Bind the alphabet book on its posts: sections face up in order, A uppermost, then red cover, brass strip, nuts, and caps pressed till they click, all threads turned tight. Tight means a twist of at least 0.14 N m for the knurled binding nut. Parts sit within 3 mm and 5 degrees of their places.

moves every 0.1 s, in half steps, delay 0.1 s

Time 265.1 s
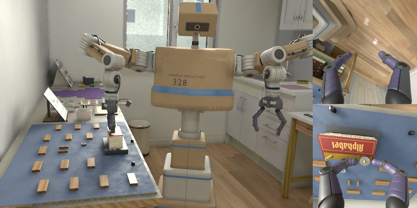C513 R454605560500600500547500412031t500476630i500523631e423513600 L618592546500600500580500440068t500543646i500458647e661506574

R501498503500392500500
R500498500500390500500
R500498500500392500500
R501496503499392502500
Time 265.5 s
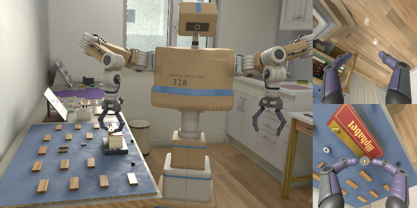C513 R454605560500600500595500470031t500476630i500523631e424513599 L618592546500600500580500440068t500543646i500458647e661506574

R501496503499390502500
R501498503500392500500e505488498
R499498502500392500500
R501496503500390500500
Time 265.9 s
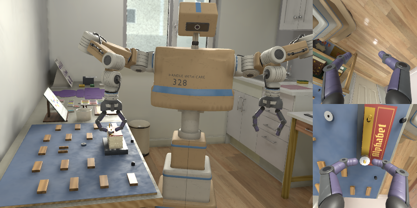C513 R454605560500600500589500546031t500476630i500523631e425511599 L618592546500600500580500440068t500543646i500458647e661506574

R501496503500390500500e499508497
R501498503500390500500
R499498502500392500500
R501498503498390499500
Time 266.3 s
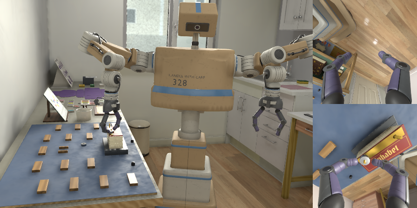C513 R454605560500600500529500596031t500476630i500523631e424511599 L618592546500600500580500440068t500543646i500458647e661506574

R501498503498390499500
R501498503499392502500e500506496
R501496503499392502500
R499498502500394500500
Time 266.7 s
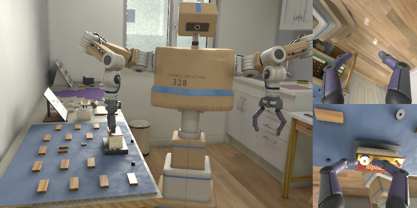C513 R454605560500600500452500588031t500476630i500523631e424512599 L618592546500600500580500440068t500543646i500458647e661506574

R499498502500392500500
R501498503500392500500
R501500503500392500500e500508496
R501502503500392500500t500506500i500494499
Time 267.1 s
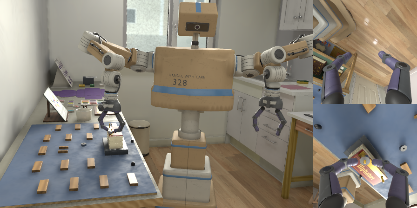C513 R454605560500600500404500529031t500476630i500523631e424512599 L618592546500600500580500440068t500543646i500458647e661506574

R501502503500390500500
R502500501498400499500t500505500
R501500503498436499500t500501499i500498499
R499502502t500502498i500495497
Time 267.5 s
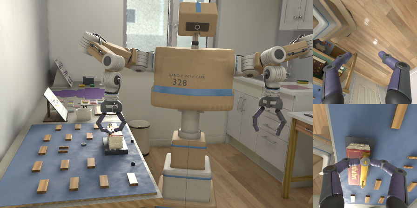C513 R454606560500600500407500463021t500481630i500519631e424512599 L618592546500600500580500440068t500543646i500458647e661506574

R499502502500496500500t500503497i500493496
R501500503500506500500t500503498
R501498503500544500500t500504499i500494498
R501496503500584500500e505502494
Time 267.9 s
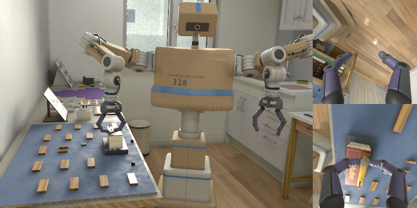C513 R454606560500600500404500473019t500482629i500518629e424513599 L618592546500600500580500440068t500543646i500458647e661506574

R501498503500604500500i500493498
R501498503500608500500t500504499
R501498503500608500500
R501498503500608500500
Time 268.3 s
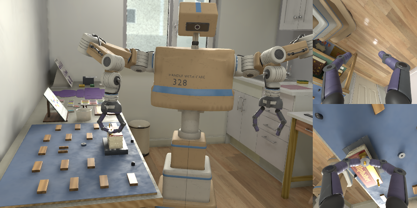C513 R454606560500600500411500546019t500482629i500518629e423514599 L618592546500600500580500440068t500543646i500458647e661506574

R501498503500610500500e503506495
R501498503500610500500
R501498503500610500500
R501498503500608500500
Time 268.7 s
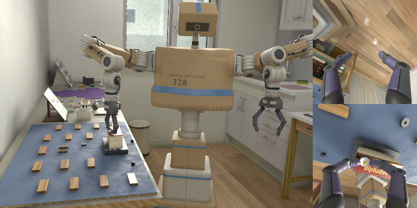C513 R454606560500600500471500596019t500482629i500517630e423516599 L618592546500600500580500440068t500543646i500458647e661506574

R501498503500606500500
R499498502500608500500e502504496
R501498503500608500500
R501498503500610500500e504492497
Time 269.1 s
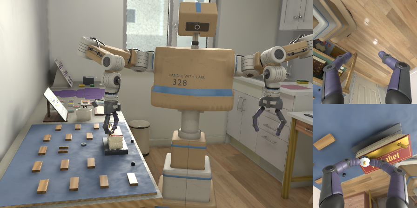C513 R454606560500600500546500589019t500482629i500517630e422517599 L618592546500600500580500440068t500543646i500458647e661506574

R501498503501610498500
R501498503500608500500
R501498503500608500500e502504496
R501498503500610500500
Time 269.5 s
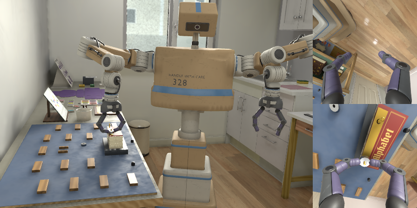C513 R454606560500600500595500530019t500482630i500517630e422517599 L618592546500600500580500440068t500543646i500458647e661506574

R501498503500608500500e505494496
R501498503500608500500
R501498503500610500500e501498498
R501498503501608498500
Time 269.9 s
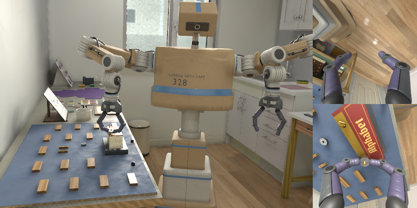C513 R454606560500600500589500454019t500482629i500517630e423517599 L618593546500600500580500440068t500543646i500458647e661506574

R501498503500610500500
R501498503500610500500e504494497
R501498503498608499500
R501498503500606500500e501498498
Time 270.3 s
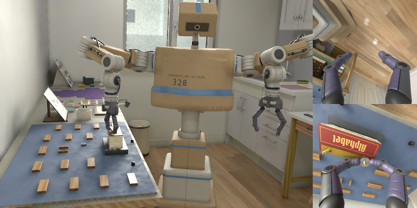C513 R454606560500600500530500405019t500482629i500517630e423516599 L618592546500600500580500440068t500543646i500458647e661506574

R501498503500608500500
R501498503500600500500
R501498503500564500500
R501498503500524500500
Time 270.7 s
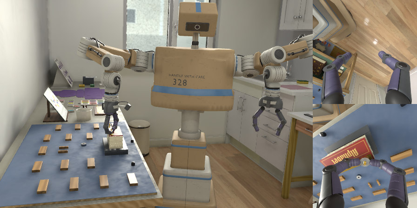C513 R454606560500600500466500406019t500482629i500517630e422518599 L618592546500600500580500440068t500543646i500458647e661506574

hold
hold
R501498503500504500500t500503499i500495499
R501496503500508500500t500501500i500498500
Rt500499500i500501500
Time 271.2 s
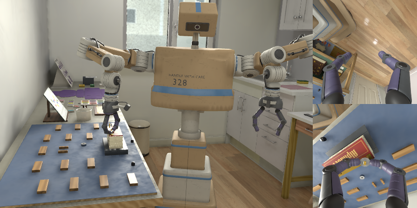C513 R454606560500600500462500408019t500482630i500518630e422518599 L618592546500600500580500440068t500543646i500458647e661506574

R501494503500494500500t500497500i500503500
R501492503500456500500t500495499i500504499e506490496
R500492500498416499500t500496500e505488498
R500492500497398501500e505488498
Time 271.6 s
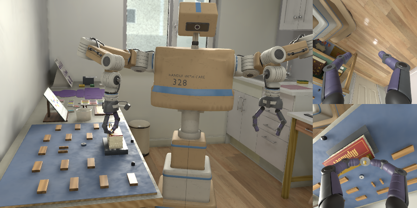C513 R454605560500600500480500402026t500478629i500521630e422516599 L618592546500600500580500440068t500543646i500458647e661506574

R501494503499392502500i500502500e506488496
R501496503500390500500i500501501
R501496503500390500500
R501496503500392500500
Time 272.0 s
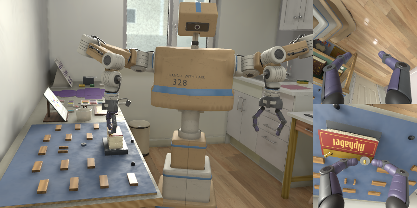C513 R454605560500600500555500416030t500476630i500523630e423515600 L618592546500600500580500440068t500543646i500458647e661506574

R501498503500390500500t500499500e507492495
R499498502500392500500
R499496502499392502500
R501498503499394502500e509488496
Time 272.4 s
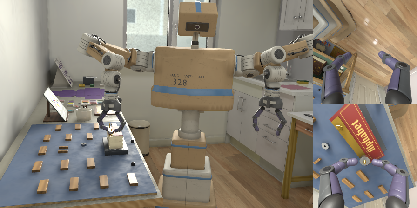C513 R454605560500600500598500481031t500476630i500523631e423513600 L618592546500600500580500440068t500543646i500458647e661506574

R502498501500394500500
R502496501500390500500
R501496503500392500500
R500498504500392500500e499504497
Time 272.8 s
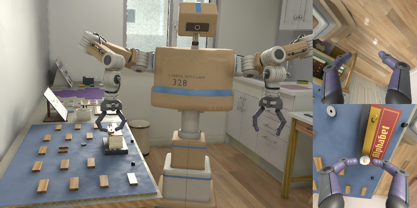C513 R454604560500600500583500555031t500476630i500523631e424511599 L618592546500600500580500440068t500543646i500458647e661506574

R499498502500390500500
R499498502500392500500
R501498503498390499500
R501498503498390499500e501504498
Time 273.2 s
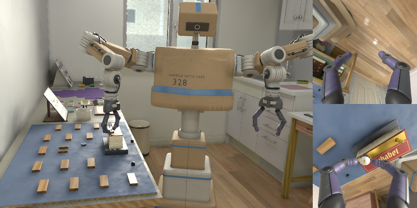C513 R454605560500600500520500598031t500476630i500523631e424511600 L618592546500600500580500440068t500543646i500458647e661506574

R501498503499390502500
R501496503499392502500
R501496503500392500500
R501498503500392500500
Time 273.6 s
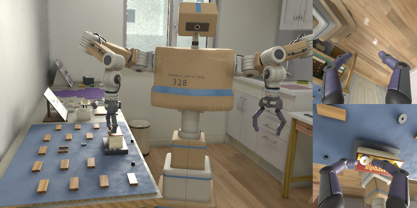C513 R454604560500600500444500583031t500476630i500523631e424511599 L618592546500600500580500440068t500543646i500458647e661506574

R499498502500392500500e499506497
R499500502500394500500
R499502502500394500500t500505500i500495500
R501502503498392499500
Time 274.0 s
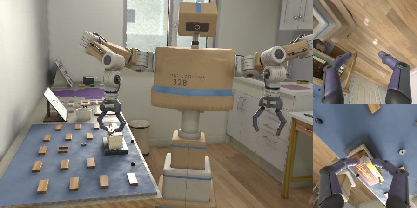C513 R454605560500600500402500519031t500476630i500523631e424512599 L618592546500600500580500440068t500543646i500458647e661506574

R501502503498398499500t500505500i500495500e499508497
R501502503500436500500i500497500
R501502503500474500500t500499500i500499500
Rt500499499i500497498
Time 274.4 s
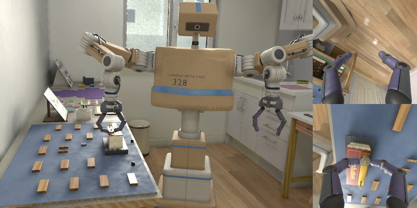C513 R454606560500600500408500462021t500481630i500519631e424512599 L618592546500600500580500440068t500543646i500458647e661506574

R501498503500508500500t500501499i500494497
R501498503500544500500t500503498i500492496
R501498503500584500500t500501499i500495498
R501496503500606500500t500503499i500494498
